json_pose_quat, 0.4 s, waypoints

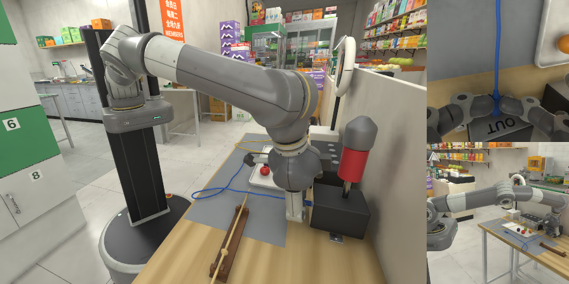R 780 242 836, -3 38 -93, -51 79 34, 5, tips 0 -17 158, 30 95 176, 0 11 161, -30 94 177. Camera 1009 -115 1159, -80 45 -39, 51 86 -6
{"arm": {"position": [0.780, 0.242, 0.836], "rotation": [0.036, -0.262, 0.946, 0.189], "gripper": 0.005, "thumb": [0.000, -0.017, 0.158], "index": [0.030, 0.095, 0.176], "middle": [0.000, 0.011, 0.161], "ring": [-0.030, 0.094, 0.177]}}

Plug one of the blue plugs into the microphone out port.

{"arm": {"gripper": 0.019, "thumb": [0.000, -0.023, 0.158], "index": [0.030, 0.107, 0.170], "middle": [0.000, 0.020, 0.161], "ring": [-0.030, 0.108, 0.170]}}
